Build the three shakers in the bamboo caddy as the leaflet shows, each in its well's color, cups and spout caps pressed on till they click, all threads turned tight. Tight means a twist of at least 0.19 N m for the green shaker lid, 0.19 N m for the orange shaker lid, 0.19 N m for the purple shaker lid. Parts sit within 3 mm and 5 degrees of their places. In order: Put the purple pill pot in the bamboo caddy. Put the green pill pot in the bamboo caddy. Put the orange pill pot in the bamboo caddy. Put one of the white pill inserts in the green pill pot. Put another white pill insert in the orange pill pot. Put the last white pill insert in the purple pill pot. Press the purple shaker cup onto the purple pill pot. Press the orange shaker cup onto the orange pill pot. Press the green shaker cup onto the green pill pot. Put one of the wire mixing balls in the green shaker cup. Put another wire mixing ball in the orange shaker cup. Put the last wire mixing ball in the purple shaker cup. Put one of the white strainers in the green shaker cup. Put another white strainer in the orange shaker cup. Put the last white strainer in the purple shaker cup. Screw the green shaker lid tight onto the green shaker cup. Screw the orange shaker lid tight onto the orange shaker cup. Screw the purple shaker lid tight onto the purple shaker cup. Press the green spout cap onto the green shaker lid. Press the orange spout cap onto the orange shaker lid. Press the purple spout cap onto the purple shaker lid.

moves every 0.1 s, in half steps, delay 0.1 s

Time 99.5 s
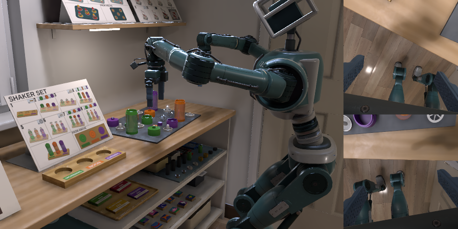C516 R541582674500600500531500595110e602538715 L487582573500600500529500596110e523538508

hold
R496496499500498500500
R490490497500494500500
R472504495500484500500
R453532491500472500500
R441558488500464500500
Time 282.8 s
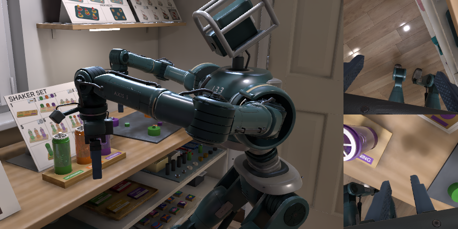C516 R454597594500600500474500597040e500564652 L457592445500600500471500596110e524549411

R559548587500464500500
R559548587500462500500
R559548587501462498500e618514522 Le500500500
R559550587502462499500e617516511
R557550586502462501500
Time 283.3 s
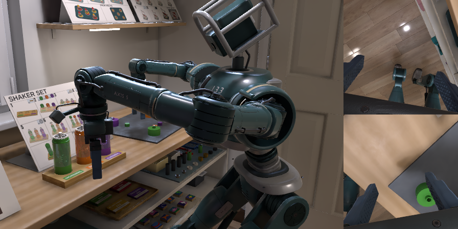C516 R469610617500600500443501582075e532568660 L457592445500600500471500596110e524549411

R557548586500462500500
R550542574500466500500
R537534554500476500500
R520522532502486499500
R509510513
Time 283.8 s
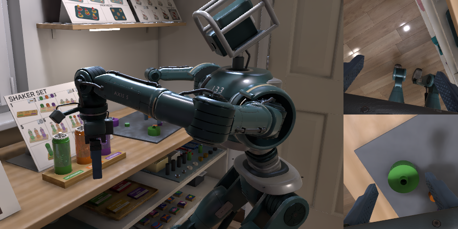C516 R482621635500600499423500563075e553568659 L457592445500600500471500596110e524549411

hold
hold
hold
hold
R498514499e500508500
R498530501
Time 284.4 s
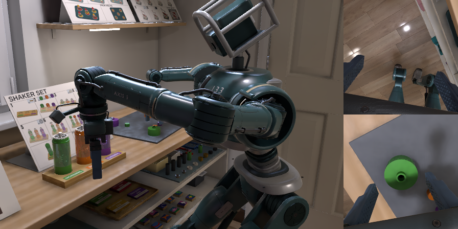C516 R482622636501600501422500563075e553568659 L457592445500600500471500596110e523548411

R498544501
R500550500
R501544498499500502500
R500532500499500502460
R500516500500500500460
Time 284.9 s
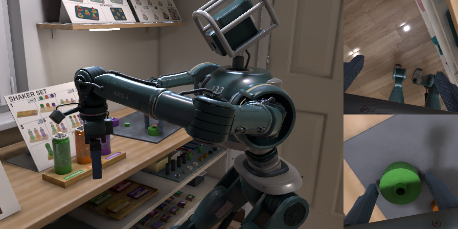C516 R482633636500600500422500562074e552567659 L457592445500600500472500596110e524548411

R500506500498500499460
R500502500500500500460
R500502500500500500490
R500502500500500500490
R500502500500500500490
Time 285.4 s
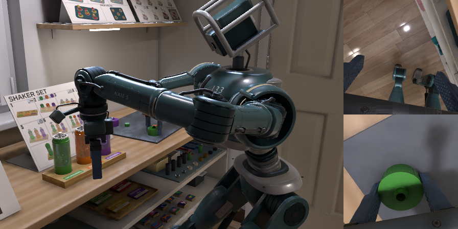C516 R482635636500600500422500562059e552567659 L457592445500600500471500596110e524548411

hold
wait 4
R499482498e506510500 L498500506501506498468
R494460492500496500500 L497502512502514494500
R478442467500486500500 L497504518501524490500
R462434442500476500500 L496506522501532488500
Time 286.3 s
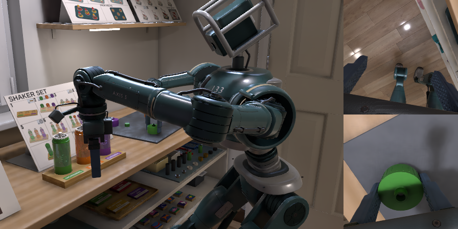C516 R481631636500600500421500562059e552569659 L457592446502600501476500597096e522548412

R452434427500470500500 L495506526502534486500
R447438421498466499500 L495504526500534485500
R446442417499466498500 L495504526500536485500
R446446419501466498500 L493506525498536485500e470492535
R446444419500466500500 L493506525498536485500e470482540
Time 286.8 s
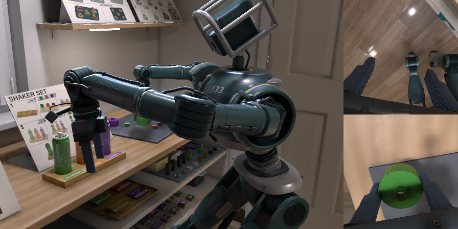C516 R468612615501600500406501535059e523567659 L456593453516599499510500599078e512549421

R446444419498466501500 L496504524496534484500e474476543
R446444419498466501500 L496504522495534486500e474478543
R444444416500466500500 L494504521495536486500e475478545
R444446416500466500500 L492504523493536488500e477478547
R443452414500466500500 L492506523493536488500e478478550
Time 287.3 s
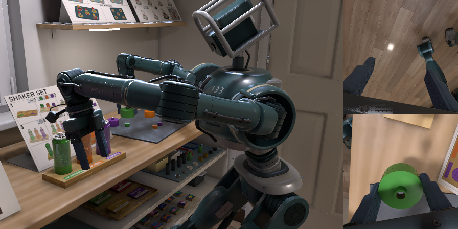C516 R453597593501600500400501504059e494562648 L454594459527596488542500591078e505543433

R443460414499464502500 L494504521493534488500e480480549
R439468411499462502500 L492504521491534487500e482482551
R440478409499462502500 L492504521491534489500e482484551
R440486409499462502500 L492504523490536491500e483492547
R438492408499462502500e443482414 L490504520488536491500e484500543
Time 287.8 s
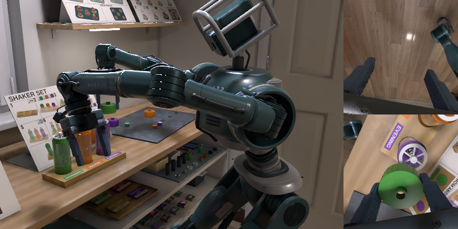C516 R438588569501600500404501471059e473556627 L452595465531591471568500573078e500539446

R438494410499462502500e450482410 L490504520488536491500e484502541
R438496410499462502500e455488407 L488504520488534492500
R438496408498462501500e461488400 L490504522488534492500
R438498408499464502500 L488504522488536492500
R438500410499462502500 L488504522487536494500
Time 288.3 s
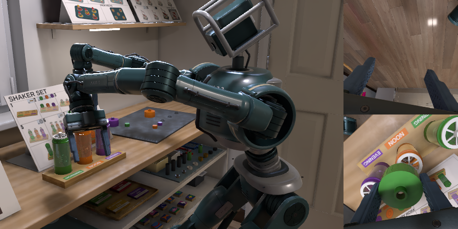C516 R422586544501600500421501439059e461552600 L449596471525584452588500547078e496539456

R438506410499462502500 L488502522487536496500
R440516417499464502500 L488504522487536496500
R459530445499476502500 L486504521487536496500
R482540476 L486504521486534498500
R492528498499498502500 L485502525484534500500e502490530
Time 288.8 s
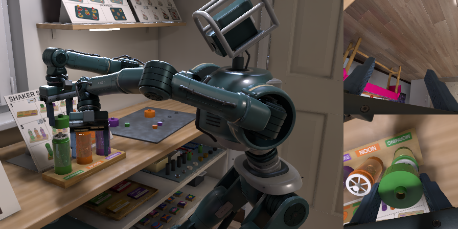C516 R410590524502600500441501420059e459553577 L445597476510576436599500515078e495539464

L485502525485536500500e502486530
R499502502 L485502523485536500500
L485502523485534502500
L485504525487534503500
L484502527487536503500
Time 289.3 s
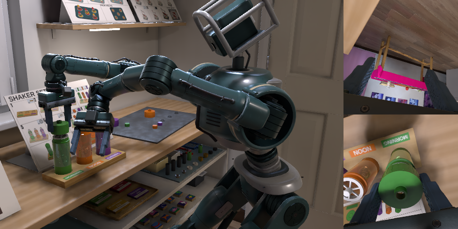C516 R409593524501600500441501419059e459554577 L441598483487566426599500483078e496537470

L482502526486536505500
L482502526486536506500
L484502527488536507500
L484502527488536507500
L484502529488534507500
